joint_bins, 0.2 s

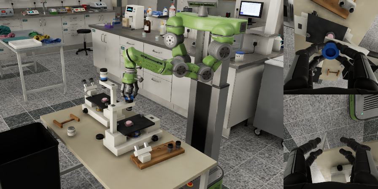R joints 76 -27 82 51 130 134 -24, 178 -572 161, 0 0 -100, 20 98 0, 50, tips 19 -33 147, 18 33 146, -18 33 146, -18 -33 146. L joints -24 35 56 23 120 148 -20, 600 -30 328, 4 -1 -100, 96 28 3, 25, tips 19 20 146, 18 -21 146, -18 -21 146, -18 20 146. Torso joints 716. Base. Camera 1476 1178 976, -58 -72 -39, -78 62 2

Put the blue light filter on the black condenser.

128 128 128 128 128 128 128 102 128 128 128 128 128 128 128 128 128 128 128 128 128 127 128 129 130 126 123 21 128 128 128 128 128 128 128 128 128 128 128 128 128 128 128 128
